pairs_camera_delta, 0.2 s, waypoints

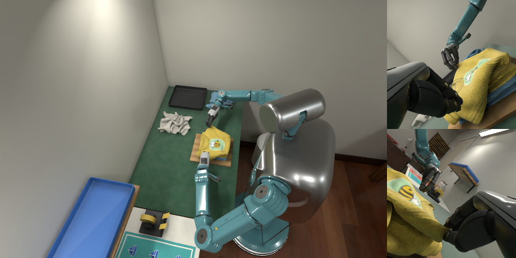R 105 -24 1417, -28 89 36, -48 19 -86, 0, tips 13 45 122, 21 54 125, 5 49 122. L 76 176 1275, 7 12 99, -2 99 -12, 0, tips 14 -46 124, 22 -51 126, 5 -49 125. Base. Camera 1195, -5 -62 -78

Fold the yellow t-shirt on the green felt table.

R: position x=+3 y=-9 z=-10 rotation rx=+1.8 ry=+1.1 rz=-0.3 thumb thumb_x=+6 thumb_y=+28 thumb_z=-15 index index_x=-2 index_y=-24 index_z=-12 middle middle_x=+0 middle_y=-5 middle_z=-3 | L: position x=-1 y=-8 z=-15 rotation rx=-1.3 ry=-0.9 rz=-1.5 thumb thumb_x=+0 thumb_y=+0 thumb_z=-2 index index_x=+0 index_y=+2 index_z=-1 middle middle_x=-2 middle_y=-1 middle_z=+0
